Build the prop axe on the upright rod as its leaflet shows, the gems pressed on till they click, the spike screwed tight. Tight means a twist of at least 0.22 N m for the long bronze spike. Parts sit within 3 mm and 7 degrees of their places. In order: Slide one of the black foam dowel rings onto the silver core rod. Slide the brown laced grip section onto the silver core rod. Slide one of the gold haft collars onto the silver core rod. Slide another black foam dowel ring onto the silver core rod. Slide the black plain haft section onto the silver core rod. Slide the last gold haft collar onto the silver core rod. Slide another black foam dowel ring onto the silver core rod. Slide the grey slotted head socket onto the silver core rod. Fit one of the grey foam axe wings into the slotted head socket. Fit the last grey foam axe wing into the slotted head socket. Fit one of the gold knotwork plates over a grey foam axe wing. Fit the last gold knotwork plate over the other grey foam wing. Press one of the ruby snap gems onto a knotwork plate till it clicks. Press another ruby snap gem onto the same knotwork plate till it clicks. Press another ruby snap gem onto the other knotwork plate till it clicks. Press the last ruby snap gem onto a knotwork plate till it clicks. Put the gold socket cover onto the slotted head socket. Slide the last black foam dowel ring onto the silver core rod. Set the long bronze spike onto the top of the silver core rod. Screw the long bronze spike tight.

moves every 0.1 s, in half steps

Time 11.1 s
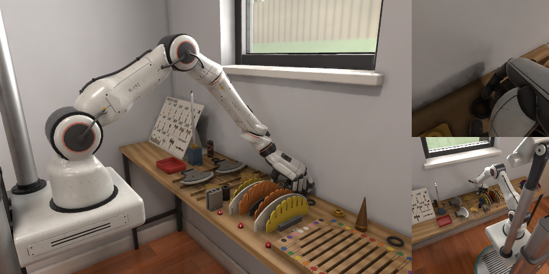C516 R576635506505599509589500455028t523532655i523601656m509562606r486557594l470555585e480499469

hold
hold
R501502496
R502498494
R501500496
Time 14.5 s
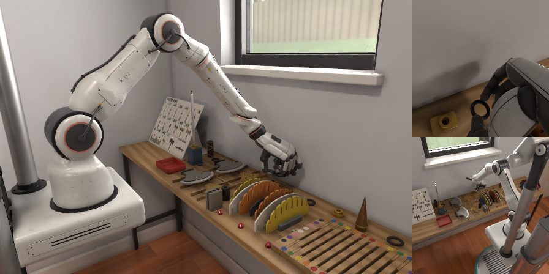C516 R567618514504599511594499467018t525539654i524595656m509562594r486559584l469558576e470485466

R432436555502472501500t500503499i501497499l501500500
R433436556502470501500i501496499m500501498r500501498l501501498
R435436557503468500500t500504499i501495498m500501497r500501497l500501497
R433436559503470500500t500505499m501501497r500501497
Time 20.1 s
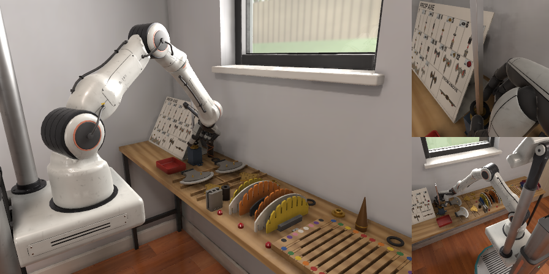C516 R480609595450582528545496589019t524539654i524594656m509564590r486561580l468559573e458489483

Rm500500499r500501499
R500496497t500502499i500497499m501500500
Ri500498499m500499502r500499502l501500502
Rm500499504r500498503l501499503
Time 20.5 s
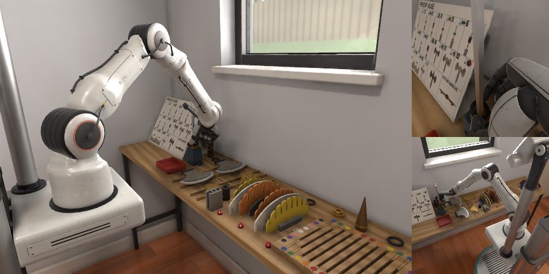C516 R480609595450582529545496589019t524539654i524594656m509563591r486560581l469559574e458490484

Rm500499504r500499503
R500500497r500499502l501499502
R502508494
R502514494
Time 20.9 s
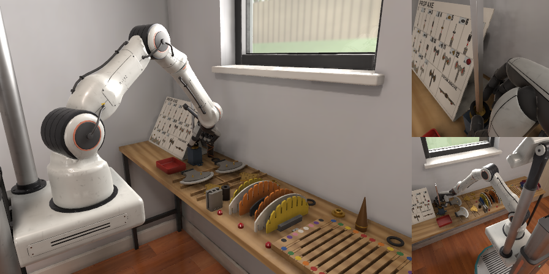C516 R480610595450582529545496589019t524539654i524594656m509563594r486559584l469557576e458490484

R501516496
R500512497
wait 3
Rt500501500i500499500
Rt500499500i500501500
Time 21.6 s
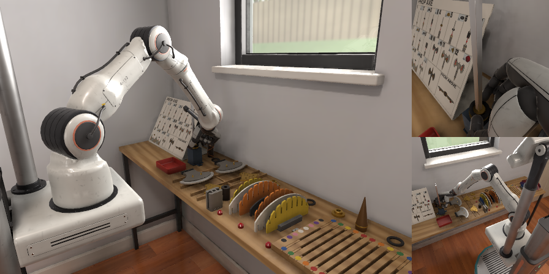C516 R481612595450582529545496589019t525538654i524594656m509563594r486559584l469557576e459491484

Ri500502500
Rt499498500i500502500
Rt499497500i499503500
Rt499495500i499504500
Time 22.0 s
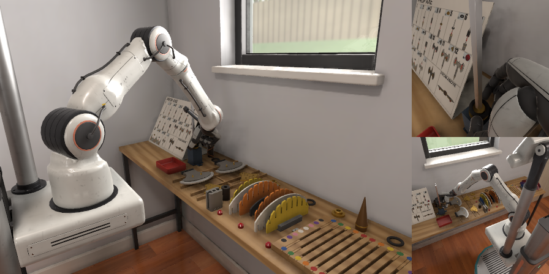C516 R481613595450582529545496589022t525536654i524596656m509563594r486559584l469557576e459492485

hold
Rm500499505r500499503l500499502
Rt499500501m500499508r500500505
R500494497i500501501m500500508r500500505l500500502
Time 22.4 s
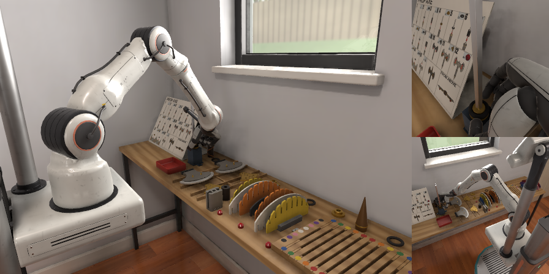C516 R481613595450582529545496589028t524532654i523600656m509562599r486558587l469556578e459492485

R500486497m500500506r499501504l501500502
R504478495r499500503l501500502
R522476487r500500503l500500502
R542476478r500499502l500500502
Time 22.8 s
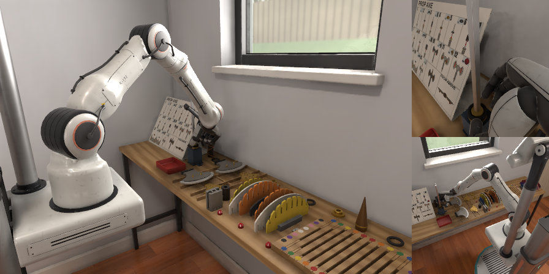C516 R482609594450582529545496589027t524532655i523601657m509562605r486559591l469556581e459490483

R558482473r500499502l500500502
R556490472l501500502
R541496477r500499501l501500502
R526496485
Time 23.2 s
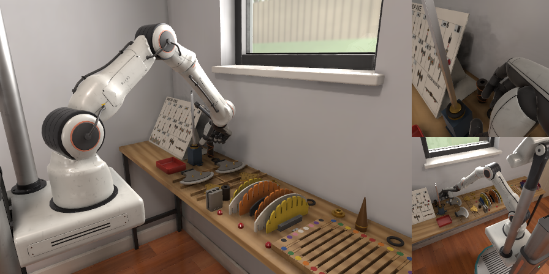C516 R494607589450582529545496589027t524532655i523601657m509562605r486558593l470556583e464490480

R511498494l500499501
Rm500500501
R500498497
Rl501500501
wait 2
Rt500499501i500502502
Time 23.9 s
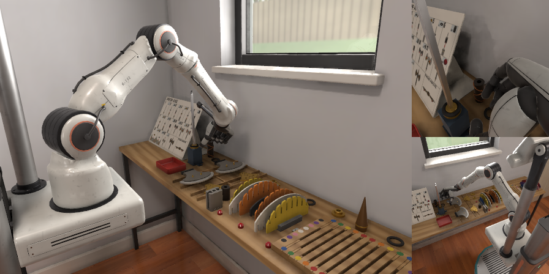C516 R495607588450582529545496589027t524532655i523601657m509562606r486557594l470555585e464491479

Rt500492511i498511513
Rt501477520i497529520
Rt502462518i498538515
Rt500463507i501529504
